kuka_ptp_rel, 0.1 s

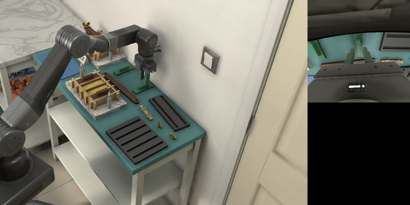R joints 6 59 40 0 81 10, 743 -136 61, 0 0 -100, -28 -96 0, 28. Torso joints 399. Base. Camera -471 -981 1234, 63 40 -66, 59 -80 7

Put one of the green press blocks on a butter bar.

PTP_REL {A1 -0.02, A2 0.09, A3 0.30, A4 0.00, A5 -0.39, A6 0.02}
